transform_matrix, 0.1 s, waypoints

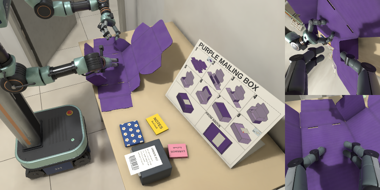R 471 -81 821, 33 66 -67, 93 -33 14, 44, tips 0 -28 144, 12 35 147, -12 33 146. L 525 33 896, 0 -93 -38, 77 24 -60, 38, tips 0 28 145, 12 -28 147, -12 -28 147. Base. Camera 384 -1003 1623, 18 62 -76, 96 -29 -1
right matrix: 0.133 0.934 0.332 0.471 0.674 -0.331 0.660 -0.081 0.727 0.136 -0.674 0.821; gripper: 0.044; thumb: 0.000 -0.028 0.144; index: 0.012 0.035 0.147; middle: -0.012 0.033 0.146
left matrix: -0.644 0.765 0.003 0.525 0.286 0.244 -0.927 0.033 -0.710 -0.596 -0.376 0.896; gripper: 0.038; thumb: 0.000 0.028 0.145; index: 0.012 -0.028 0.147; middle: -0.012 -0.028 0.147
base: 0.000 0.000 0.000

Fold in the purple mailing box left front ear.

right matrix: 0.138 0.936 0.323 0.469 0.682 -0.327 0.654 -0.081 0.718 0.130 -0.684 0.811; gripper: 0.053; thumb: 0.000 -0.035 0.145; index: 0.012 0.034 0.147; middle: -0.012 0.035 0.147
left matrix: -0.644 0.765 0.001 0.533 0.285 0.241 -0.928 0.068 -0.710 -0.598 -0.373 0.903; gripper: 0.040
